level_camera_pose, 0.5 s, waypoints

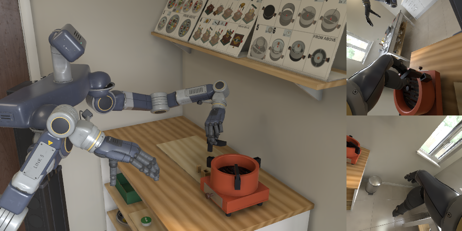R -110 502 862, 24 97 6, 97 -24 1, 96, tips 15 -12 123, 21 106 124, 4 106 125, -13 107 122, -28 104 102. L 167 673 1451, 15 96 -25, 51 14 85, 7, tips 15 -35 125, 24 -57 126, 7 -57 126, -10 -43 56, -22 -42 51. Base. Camera 929, 0 36 93, 100 1 0
R472625466524597506597476501096t500500500i500500500m500500500r500500500l500500500 L542668613515596475551514585007t500500500i500500500m500500500r500500500l500500500 B500500500

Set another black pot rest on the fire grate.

L542672611514596475554514583000t500487496i499505498m499507497
